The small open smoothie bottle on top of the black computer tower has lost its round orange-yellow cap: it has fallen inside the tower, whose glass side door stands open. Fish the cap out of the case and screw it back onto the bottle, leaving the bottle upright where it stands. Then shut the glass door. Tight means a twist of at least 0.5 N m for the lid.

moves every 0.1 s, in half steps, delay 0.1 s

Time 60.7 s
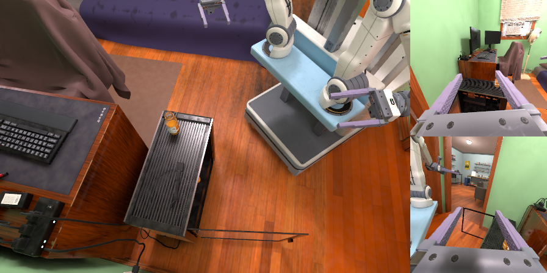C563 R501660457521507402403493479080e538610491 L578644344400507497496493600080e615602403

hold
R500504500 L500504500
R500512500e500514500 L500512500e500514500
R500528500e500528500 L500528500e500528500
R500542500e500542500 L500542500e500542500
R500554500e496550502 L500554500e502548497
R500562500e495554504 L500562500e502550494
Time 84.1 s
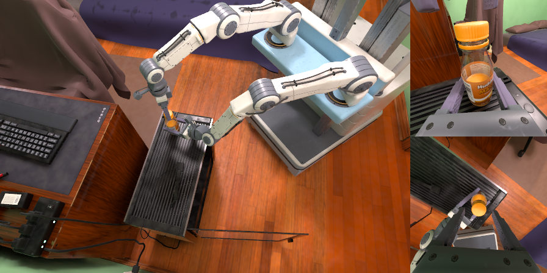C563 R445715393500600500473500596065e505637432 L439745397417531546549500587054e538669377

R497520500
R498510499
hold
hold
R500500500500500500460
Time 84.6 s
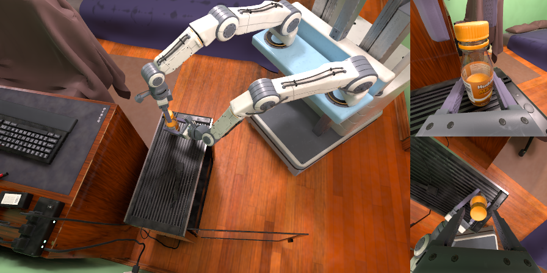C563 R444720394500600500473500596065e505639432 L439745397417531546549500587054e538669377

R500500500500500500460
R500500500500500500460
R500500500500500500461
R500500500500504500500
R500500500500524500500
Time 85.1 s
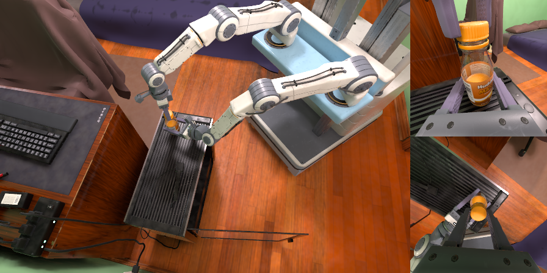C563 R444720393500600500473500596039e505639432 L439745397417531546549500587054e538669377

R500500500500548500500
R500500500500582500500
R500500500500610500500
R500500500500628500500
R500500500500636500500
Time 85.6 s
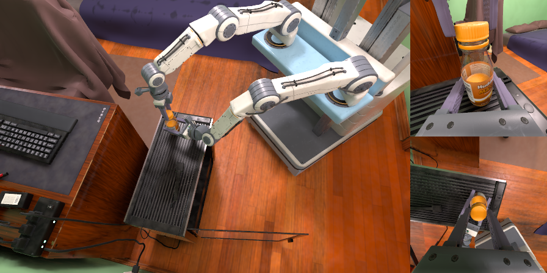C563 R444720394500600500524500597039e505639432 L439745397417531546549500587054e538669377

R501500498500636500500
R501500498500636500500
R501500498500636500500
R500500500498638499500
R500500500498638499500
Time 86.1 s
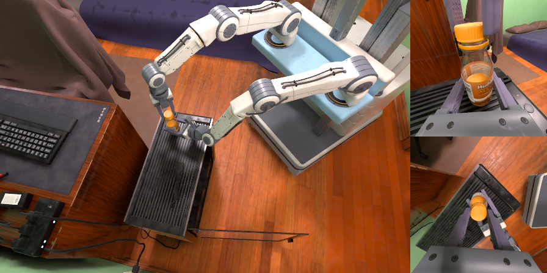C563 R445720394500600501595500530039e505639432 L439745397417531546549499587054e538669377

R498500499498638499500
R498500499500638500500
R498500499499636502500
R498500499499636502500
R498500499499636502500
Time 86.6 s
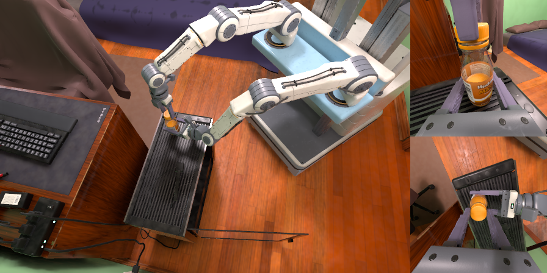C563 R445720394500600501575500434039e505639432 L438745397417532546549500587054e538669377

R498500499499638502500
R498500499499638502500
R497500500499638502500
R497500500499638502500
R497500500499636502500
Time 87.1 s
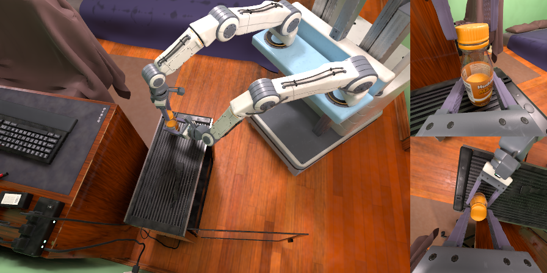C563 R445720394500600501481501402039e505639432 L438745397417531546549500587054e538669377

R497500500499636502500
R497500500499628502500
R497500500499618502500
R497500500499600502500
R498500499499584502500
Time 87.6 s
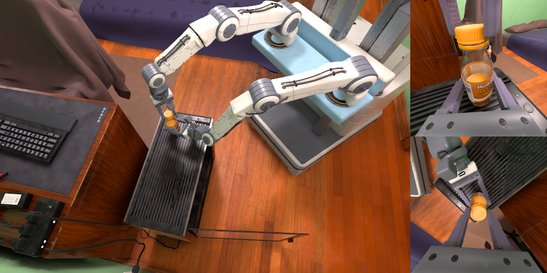C563 R445720394500600500410500457039e505639432 L439745397418531548550500587054e538669377

R498500499499568502500
R498500499500556500500
R498500499500538500500
hold
R497500498499512502500
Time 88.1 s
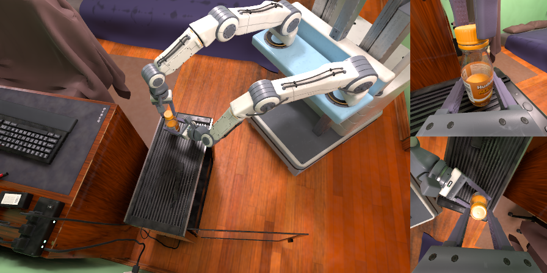C563 R445720394501600500400501495040e505639432 L439745397419531549551499586054e538670377

hold
hold
R498500499499506502526
hold
hold
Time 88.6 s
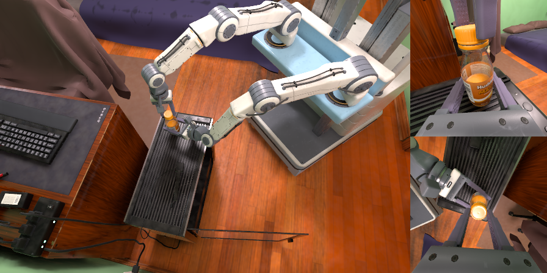C563 R444720394500600500400500497065e505639432 L439745397417531547550500587054e538669377

hold
R500498500 L500500500500500500526
R500492500
R500484500
R502472501499502502500 L505496496
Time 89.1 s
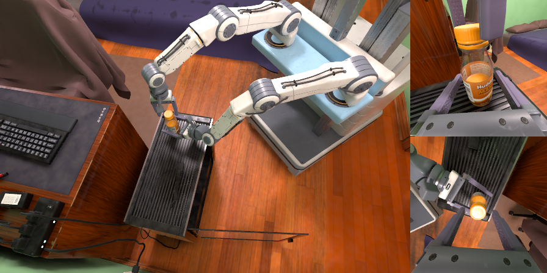C563 R444720394500600500400500498065e505639432 L439745397417531546549500587080e538669377

R504462505497504500500 L513494492
R506454515493508502500 L526488485
R509450524489512504503 L540482477
R515452536482518507500 L556478469
R523458547476524509500 L567476457500500500497
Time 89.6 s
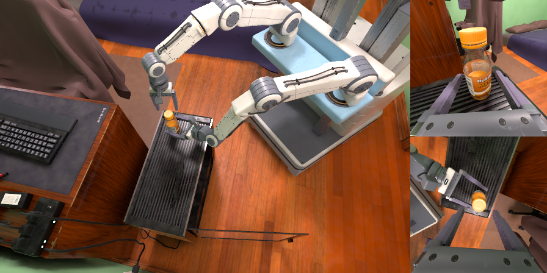C563 R446711396498600495400498504068e507631435 L444743394417531546549500587080e538665376

R525466556472530511500 L577480447500498497500
R527468560469532512504 L581486438499498494494
R528470563469532512500 L587494427498496493500
R529470564470532510500 L591502418497496490495
R529472564470532510500 L595508413497494490500
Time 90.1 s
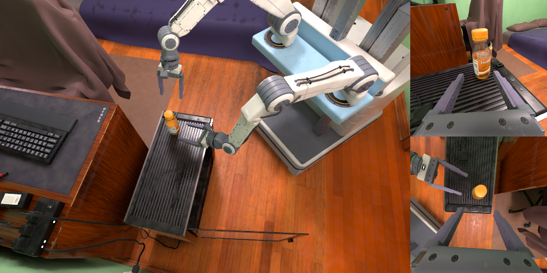C563 R451704408486596475404493527072e518610449 L461740381417534544546500589066e543653366

R529472564469534512504 L594510410497494490494
R527470565469534512500 L594510408497494490500
R525470566469534512500 L594510408496494489494
R525470566470532510500 L595512406496494489500
R525470566472532511503 L595512409496494489494
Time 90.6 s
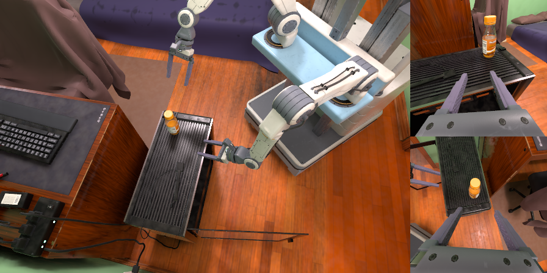C563 R457697422469586459414494552076e531597462 L481742361418541539542499591054e552646351

R521474558474528511500 L595512406497492488500
R519478549478524509500 L594510408497492488494
R514484535482518507500 L595512406496492489500
R509488524489512504500 L595512406496494489495
L595512406496494489500
